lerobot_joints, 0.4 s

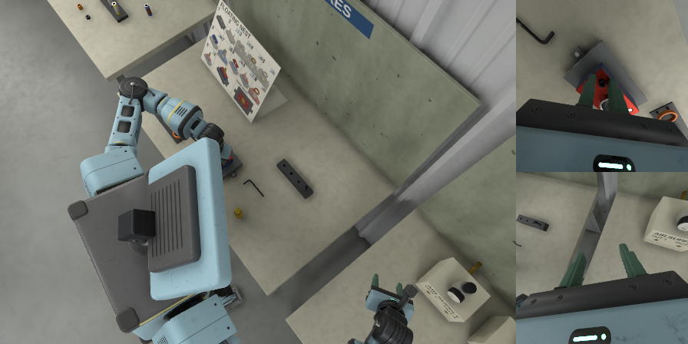R joints 71 72 -38 97 -86 72 -17, 530 -415 276, 52 38 -76, 59 -81 0, 58. L joints 82 65 -84 131 -106 86 -71, 334 269 76, 0 -1 -100, -67 74 -1, 22. Torso joints 492. Base. Camera 210 -311 1390, 16 33 -93, 85 -53 -4
{"right_j1.pos": 70.6, "right_j2.pos": 71.9, "right_j3.pos": -37.8, "right_j4.pos": 97.3, "right_j5.pos": -86.2, "right_j6.pos": 72.4, "right_j7.pos": -16.6, "right_grip.pos": 53, "left_j1.pos": 82.2, "left_j2.pos": 64.5, "left_j3.pos": -84.0, "left_j4.pos": 131.0, "left_j5.pos": -105.7, "left_j6.pos": 85.6, "left_j7.pos": -71.3, "left_grip.pos": 20, "t1.pos": 491.8, "forward.pos": 0.0, "left.pos": 0.0, "turn_left.pos": 0.0}

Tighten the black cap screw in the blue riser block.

{"right_j1.pos": 70.6, "right_j2.pos": 71.9, "right_j3.pos": -37.8, "right_j4.pos": 97.3, "right_j5.pos": -86.2, "right_j6.pos": 72.4, "right_j7.pos": -16.6, "right_grip.pos": 53, "left_j1.pos": 78.8, "left_j2.pos": 64.2, "left_j3.pos": -80.1, "left_j4.pos": 130.8, "left_j5.pos": -106.2, "left_j6.pos": 87.2, "left_j7.pos": -19.5, "left_grip.pos": 20, "t1.pos": 491.8, "forward.pos": -0.1, "left.pos": 0.2, "turn_left.pos": 0.0}
